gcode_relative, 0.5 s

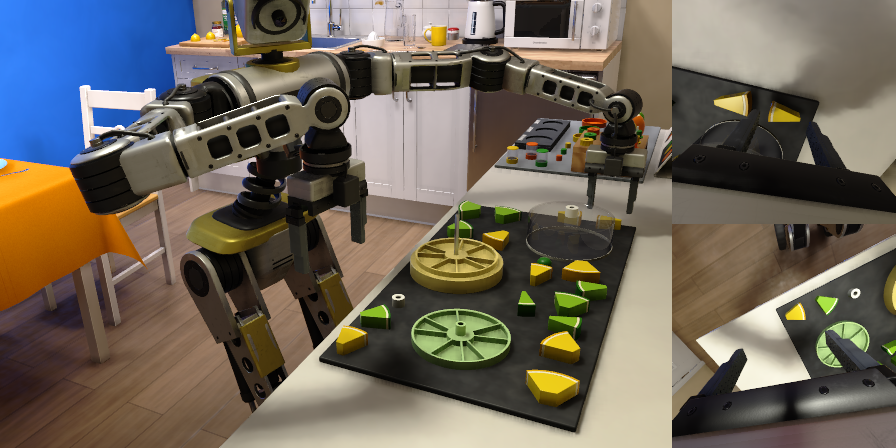R 400 -251 1013, 0 0 -100, 0 100 0, 110. L 544 459 882, 0 0 -100, 97 23 0, 66. Base. Camera 984 -874 1411, -62 68 -39, 75 66 -5

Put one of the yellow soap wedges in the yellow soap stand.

T2 G91 G1 X1.7 Y-0.5 Z-22.3
